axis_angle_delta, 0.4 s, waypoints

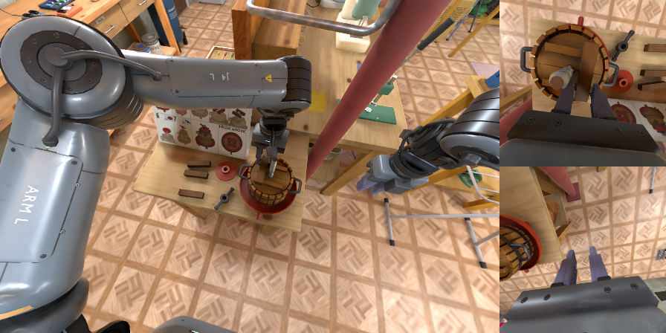R 458 -268 204, 0 0 -100, -1 -100 0, 26. L 491 29 172, -20 2 -98, 6 100 1, 33. Base. Camera 222 15 644, 45 11 -89, 24 -97 0

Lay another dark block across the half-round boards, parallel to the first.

left position: 0.1 0.7 2.1; rotation: 0.01 0.00 -1.00 1.3
base: 0.0 0.0 0.0
